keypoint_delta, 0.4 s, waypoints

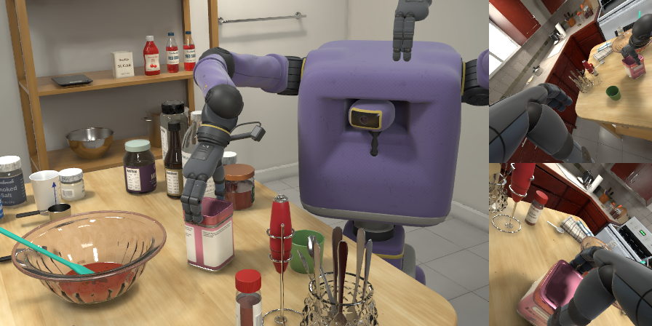R -78 431 992, 1 100 3, -52 3 -86, 76, tips 17 -3 106, 26 88 107, 7 88 107. L 310 167 1136, 0 100 0, 28 0 96, 83, tips 17 11 104, 26 -92 107, 7 -92 107. Camera 552, -1 33 94, 100 2 0

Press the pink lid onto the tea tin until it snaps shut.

R500504500493501488508500513t501534499i500475500m500486501 L500500500500501500500500500
